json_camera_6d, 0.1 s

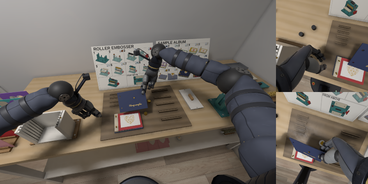R 27 2 605, -28 96 -8, -2 8 100, 0, tips 15 40 124, 24 54 125, 6 53 125, -10 42 56, -22 42 51. L -202 114 557, 61 64 46, 61 -2 -79, 13, tips 15 -33 125, 23 -61 125, 6 -61 125, -10 -40 66, -21 -39 59. Base. Head -10 46. Camera 575, 0 -70 -72
{"right": {"position": [0.027, 0.002, 0.605], "rotation": [-0.961, -0.276, 0.003, -0.020, 0.080, 0.997], "gripper": 0.000, "thumb": [0.015, 0.040, 0.124], "index": [0.024, 0.054, 0.125], "middle": [0.006, 0.053, 0.125], "ring": [-0.010, 0.042, 0.056], "little": [-0.022, 0.042, 0.051]}, "left": {"position": [-0.202, 0.114, 0.557], "rotation": [0.497, -0.765, 0.410, 0.614, -0.024, -0.789], "gripper": 0.013, "thumb": [0.015, -0.033, 0.125], "index": [0.023, -0.061, 0.125], "middle": [0.006, -0.061, 0.125], "ring": [-0.010, -0.040, 0.066], "little": [-0.021, -0.039, 0.059]}, "base": [0.000, 0.000, 0.000], "head": [-0.175, 0.799]}

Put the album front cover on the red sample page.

{"right": {"position": [0.020, 0.029, 0.601], "rotation": [-0.965, -0.230, 0.124, 0.041, 0.335, 0.941], "gripper": 0.000, "thumb": [0.017, 0.060, 0.116], "index": [0.022, 0.045, 0.121], "middle": [0.005, 0.043, 0.120], "ring": [-0.011, 0.042, 0.056], "little": [-0.021, 0.042, 0.051]}, "left": {"position": [-0.202, 0.114, 0.557], "rotation": [0.497, -0.765, 0.410, 0.613, -0.025, -0.790], "gripper": 0.013, "thumb": [0.015, -0.032, 0.125], "index": [0.023, -0.061, 0.125], "middle": [0.006, -0.061, 0.125], "ring": [-0.010, -0.040, 0.066], "little": [-0.021, -0.040, 0.059]}, "base": [0.000, 0.000, 0.000], "head": [-0.176, 0.799]}
